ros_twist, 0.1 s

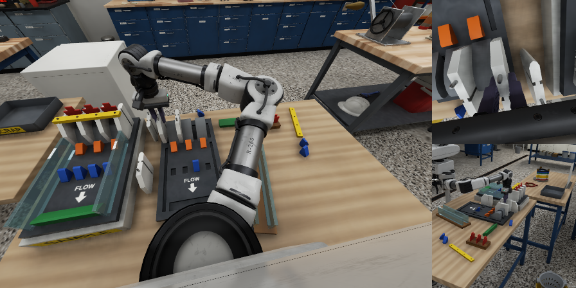R 717 129 114, 0 0 -100, 1 100 0, 16. Base. Head -10 52. Camera 244 -14 508, 61 -11 -78, -18 -98 0

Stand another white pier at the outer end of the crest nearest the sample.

twist: {linear: {x: 0.004, y: -0.030, z: -0.028}, angular: {x: 0.00, y: 0.00, z: 0.00}}
gripper: {position: 0.000}
cmd_vel: {linear: {x: 0.000, y: 0.000}, angular: {z: 0.00}}
head: {pan: 0.00, tilt: 0.00}
